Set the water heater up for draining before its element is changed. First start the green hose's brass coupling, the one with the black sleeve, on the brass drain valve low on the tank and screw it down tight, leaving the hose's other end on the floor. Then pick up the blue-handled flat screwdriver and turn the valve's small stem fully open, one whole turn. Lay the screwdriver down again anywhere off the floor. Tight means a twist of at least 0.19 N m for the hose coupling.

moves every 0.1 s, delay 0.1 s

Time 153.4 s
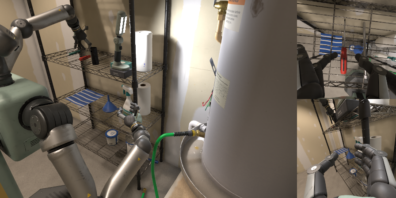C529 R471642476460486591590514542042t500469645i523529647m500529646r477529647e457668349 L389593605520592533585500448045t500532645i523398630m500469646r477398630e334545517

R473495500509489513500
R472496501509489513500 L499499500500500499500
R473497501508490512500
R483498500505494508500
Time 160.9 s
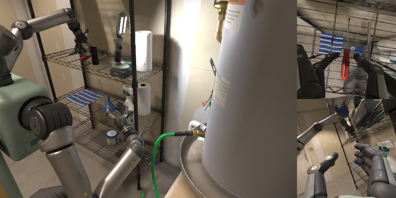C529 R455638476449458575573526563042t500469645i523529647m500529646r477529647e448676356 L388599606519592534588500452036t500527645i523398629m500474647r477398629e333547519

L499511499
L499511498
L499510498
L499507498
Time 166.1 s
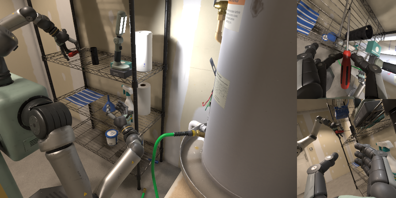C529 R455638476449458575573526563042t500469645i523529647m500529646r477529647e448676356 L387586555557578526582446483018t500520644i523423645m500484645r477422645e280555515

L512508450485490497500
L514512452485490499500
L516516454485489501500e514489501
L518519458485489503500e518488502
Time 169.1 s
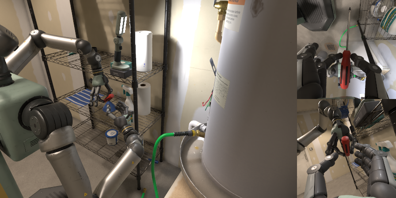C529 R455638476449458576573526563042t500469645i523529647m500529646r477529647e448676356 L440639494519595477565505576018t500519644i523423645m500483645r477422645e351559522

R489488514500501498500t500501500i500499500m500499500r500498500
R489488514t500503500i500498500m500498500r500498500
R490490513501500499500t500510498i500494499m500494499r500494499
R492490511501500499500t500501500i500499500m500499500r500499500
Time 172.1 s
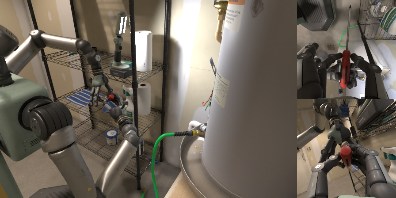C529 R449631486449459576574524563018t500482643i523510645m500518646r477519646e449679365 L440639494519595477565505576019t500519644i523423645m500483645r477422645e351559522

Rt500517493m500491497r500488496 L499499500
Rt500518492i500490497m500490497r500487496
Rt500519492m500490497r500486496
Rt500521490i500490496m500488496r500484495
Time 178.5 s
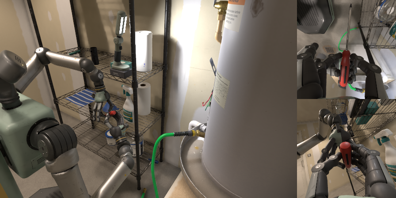C529 R448660486459443571573526563021t500481644i523514646m500519646r477518646e437707367 L440665494519595477565506576019t500518643i523423645m500482646r477422645e351584522

R499519500e501521501 L499519499e500521500
R499520500e501521501 L499520499e501522500
R499519500e500521502 L499519500e501522500
R499520500e500521501 L499520500m500541476e501522500
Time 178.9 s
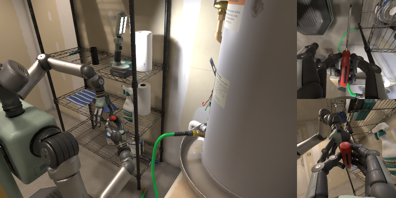C529 R448669486459443571573526563021t500481644i523514646m500519646r477518646e437716367 L440674494519595477565506576019t500518643i523423645m500482646r477422645e351593522

R499519500e501521501 L499520499e501522500
R499519500e501521501 L499520499e501521500
R499520499t500527487i500484494r500482493e501521501 L499520499e501521500
R499520500e500521501 L499520500e501522500
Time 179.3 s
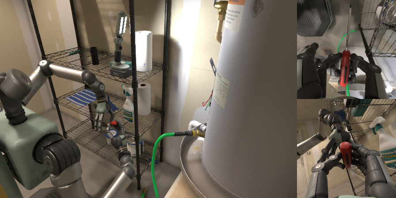C529 R448677486459443571573526563021t500481644i523514646m500519646r477518646e437725367 L440683494519595477565506576019t500518643i523423645m500482646r477422645e351602522

R499519500e501521502 L499519500e501521500
R499519500e501521502 L499519500e501521500
R499519500e501521501 L499519499e501521500
R499519500e501521501 L499520499e501522500
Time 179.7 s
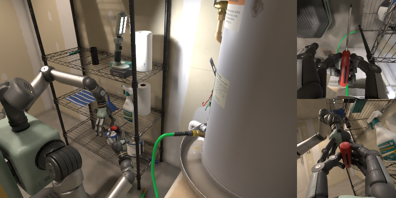C529 R448686486459443571573526563021t500481644i523514646m500519646r477518646e437734367 L440692494519595477565506576019t500518643i523423645m500482646r477422645e351610522

R499519500e501521501 L499519500e501521500
R499519500e501521501 L499519500e501522500
R499516500e500521502 L500516500e501520499
R499512499e500519503 L499512499e500516499
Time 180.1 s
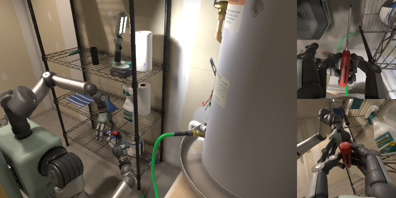C529 R448695486459443571573526563021t500481644i523514646m500519646r477518646e437743367 L439701494519595477565506576019t500518643i523423645m500482646r477422645e351620522

R499508500e501513502 L499508499e500511499
R499503500e501505501 Le501506500
hold
hold
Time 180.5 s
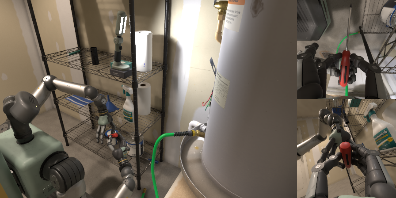C529 R448699486459443571573526563021t500481644i523514646m500519646r477518646e437749367 L439705494519595477565506576019t500518643i523423645m500482646r477422645e351624521

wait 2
L499500500500500500500t500476488m500537480
Lt500489496m500517494
Lt500501500m500500501
Lm500499500
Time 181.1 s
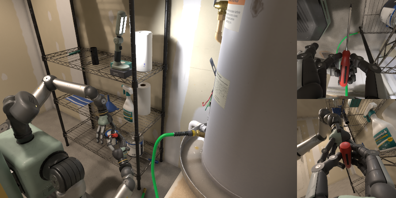C529 R448699486459443571573526563020t500481644i523514646m500519646r477518646e437749367 L439705494519595477565506576019t500519644i523423645m500482646r477422645e351624521

Rt500526488i500484493m500482494
Lt500501500
Lt500502500i500498499m500499499r500498499
Lt500507500i500493497m500495499r500493497
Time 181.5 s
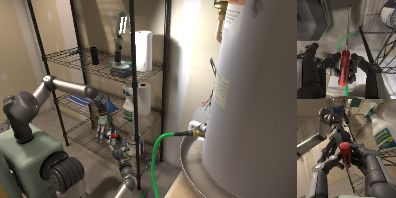C529 R448699486459443571573526563020t500481644i523513646m500519646r477517646e437749367 L439705494519595477565506576024t500521644i523423645m500479647r477422645e351624521

Lt500513501i500487493m500490500r500485492
Lt500513501i500483490m500488500r500484490
Lt500509501i500484490m500492501r500487491
Li500487491m500496500r500489492
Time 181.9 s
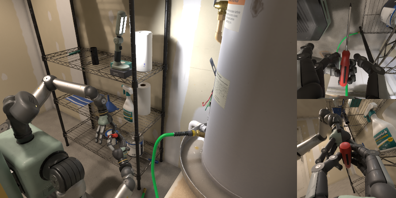C529 R448699486459442571573526563020t500481644i523513646m500519646r477517646e437749367 L439705494519595477565506576041t500530645i523411639m500471646r477409638e351624522

hold
Li500496497r500495496
hold
hold
Li500499499
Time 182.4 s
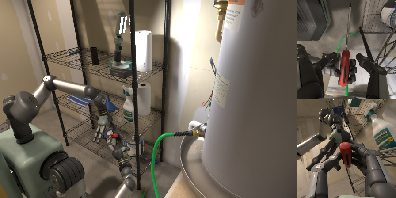C529 R448699486459442571573526563020t500481644i523513646m500519646r477517646e437749367 L439705494519595477565506576049t500534645i523399631m500467646r477398630e351624522

Li500498498
R500500499
R509510492494502501500
R520524482487504501500
R528531476485506500500
R531531477485508498500
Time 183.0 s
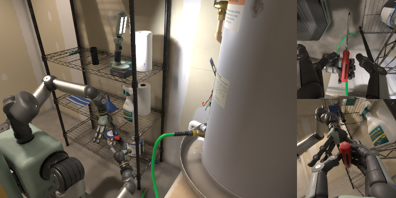C529 R452705482462449577574533558020t500481644i523513646m500519646r477517646e437747361 L439705494519595477565506576049t500534645i523399631m500467646r477398630e351624522

R532531481486511496500 L500500500
R533531482487512495500
R533531484488513496500
R533530487488514496500
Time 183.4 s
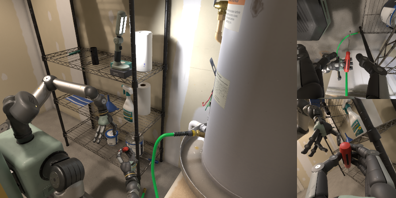C529 R467719473473468591583540539020t500481644i523513646m500519646r477517646e437742348 L440705494519595477565506576049t500534645i523399631m500467646r477398630e351624521

R533529491489514496500
R534530493489515497500
R533529497490515499500
R533527501491515500500
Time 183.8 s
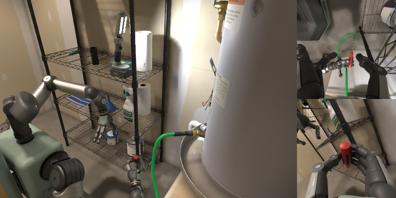C529 R482733469492486599591540513020t500481644i523513646m500519646r477517646e434740342 L440705494519595477565506576049t500534645i523399631m500467646r477398630e351624522

R534528505490516501500
R534526509491516503500
R534525515492517505500
R535524520493516507500
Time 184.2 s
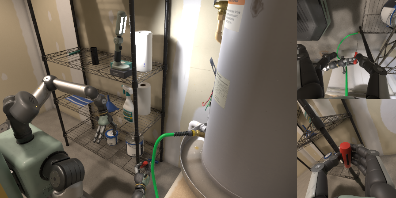C529 R497746471514499599590542487020t500481644i523513646m500519646r477517646e432742347 L440705494519595477565506576049t500534645i523399631m500467646r477398630e351624522

R534520525495515509500t500525489m500482493
R535518531496515510500
R533514535498513510500
R531511539499512510500
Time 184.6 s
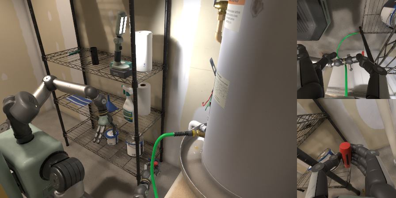C529 R513756481536510593578551464020t500481644i523513646m500519646r477517646e432748362 L440705494519595477565506576049t500534645i523399631m500467646r477398630e351624522

R531508542500510511500
R530505542501508510500
R529502543502507508500e520497548
R528499545503506508500e522493548
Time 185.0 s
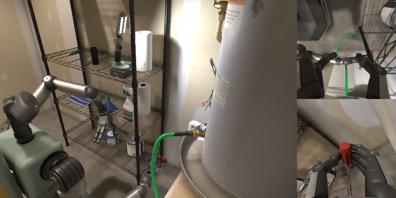C529 R527761498546517587564562454020t500481644i523513646m500519646r477517646e438751383 L440705494519595477565506576049t500534645i523399631m500467646r477398630e351624521

R528497544503504507500
R528495544504503505500
R527494544504502503500
R526493543505501502500
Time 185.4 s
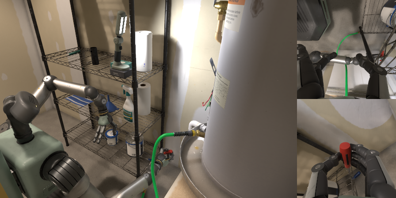C529 R540761518550517585554570454020t500481644i523513646m500519646r477517646e448746404 L440705494519595477565506576049t500534645i523399631m500467646r477398630e351624521

R518494529
R506497510501500501500
hold
hold
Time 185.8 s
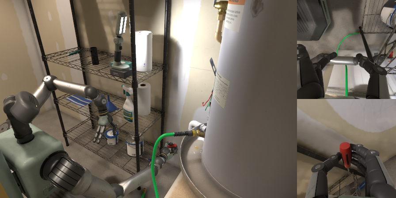C529 R547759530551515585552574456020t500481644i523513646m500519646r477517646e456739416 L440705494519595477565506576049t500534645i523399631m500467646r477398630e351624521

hold
R500500500 L499502500
R500505500e502506499 L499507500e501508500
R499512499e502515499 L499513499e500514499
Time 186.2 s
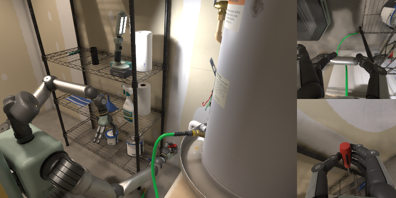C529 R548760530551515585552574456020t500481644i523513646m500519646r477517646e456739416 L440706494519595477565506576049t500534645i523399631m500467646r477398630e351625522

R499519499e501520499 L499518499e501520500
R500521500e501519501 L499522500e501523501
R500523500e501519502 L499524500e501524501
R499523500e500520502 L499524500e501524501
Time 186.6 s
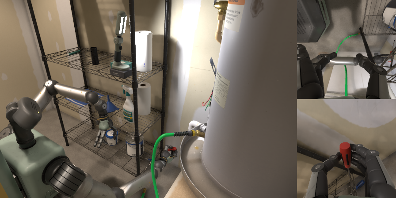C529 R548769530551515585552574456020t500481644i523513646m500519646r477517646e456746416 L439715494519595477565506576049t500534645i523399631m500467646r477398630e351632522

R499521500e500520501 L500521500e501523500
R500518500e501520501 L500519500e501521500
R500519499e501520500 L499520499e501522500
R499518499e500520500 L499519499e501521500
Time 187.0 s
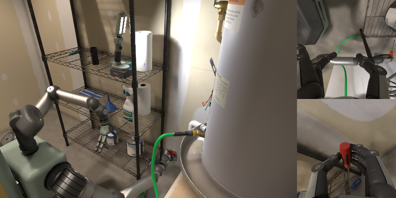C529 R548779530551515585552574456020t500481644i523513646m500519646r477517646e456755416 L440725494519595477565506576049t500534645i523399631m500467646r477398630e351642522

R499518500e500520501 L499518500e501520500
R500518500e501520501 L499518500e501521500
R500518500e501520501 L499519500e501521500
R500519500m500481492r500482492e501521501 L500521500e501522500
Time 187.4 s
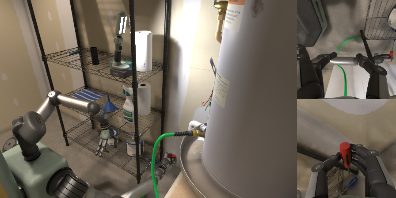C529 R548787530551515585552574456020t500481644i523513646m500519646r477517646e456764416 L439733494519595477565506576049t500534645i523399631m500467646r477398630e351651522

R499519500e500521501 L500521499e501522500
R499520500e500521500 L499520499e501522500
R499519500e501521500 L499519500e500522500
R500516500e500521500 L499517500e500520499
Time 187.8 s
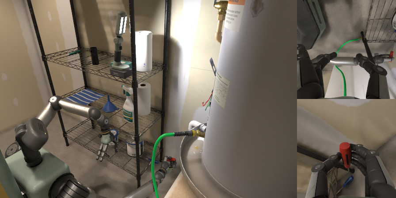C529 R547797530550515585552574456020t500481644i523513646m500518646r477517646e456774416 L439743493519595477565506576049t500534645i523399631m500467646r477398630e351660522

R500511499e500519500 L500512500e500516499
R500504500e500510500 L500505500e500509499
R500499500
hold
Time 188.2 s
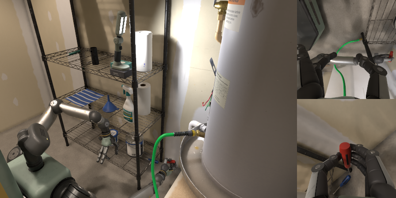C529 R547801530551515585552574456020t500481644i523512646m500518646r477517646e456781416 L440747494519595477565506576049t500534645i523399631m500467646r477398630e351666521

hold
hold
R495500511499498499500
R491501522497497498500
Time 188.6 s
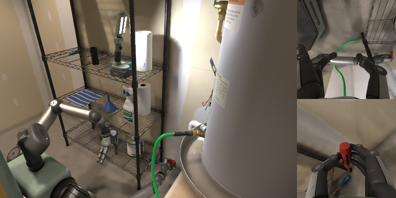C529 R547801530550515585552573456020t500481644i523512646m500518646r477517646e456781416 L440747494519595477565506576049t500534645i523399631m500467646r477398630e351666521

R489501527496497498500
R489502527496496499500
R490501525497496499500t500525489i500487494
R491501523497497499500
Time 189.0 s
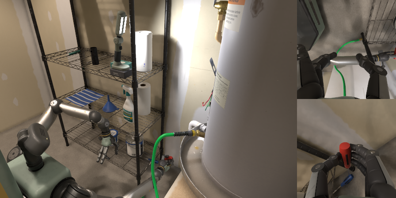C529 R543803542546518587556570456020t500481644i523512646m500518646r477517646e458777423 L440747494519595477565506576049t500534645i523399631m500467646r477398630e351666521

R492501520497497499500
R493500517498497499500
R495500513498498499500
R495500510
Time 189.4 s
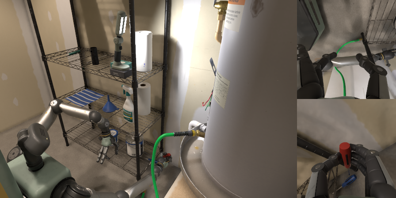C529 R540803550542521588559568456020t500481644i523512646m500518646r477516646e461771429 L440747494519595477565506576049t500534645i523399631m500467646r477398630e351666521

R497499505
hold
hold
hold
R496505503
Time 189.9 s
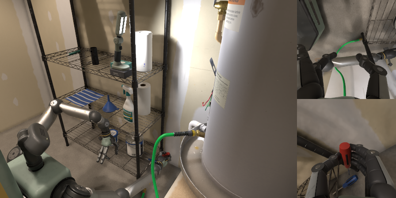C529 R539804552542521588559567455020t500481644i523512646m500518646r477516646e461769432 L440747494519595477565506576049t500534645i523399631m500467646r477398630e351666521

R492511506
R490513507
R492509506500499500500
R496503503498498501500
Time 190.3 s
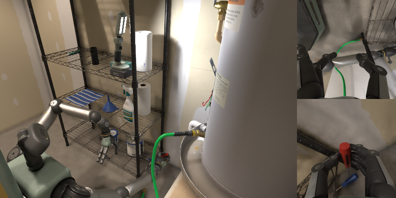C529 R536808554542522588559567455020t500481644i523512646m500518646r477516646e460768434 L440747494519595477565506576049t500534645i523399631m500467646r477398630e351666521

R498499500497498501500
R500497498497497501500
R499498498497497502500
R500497499497497502500
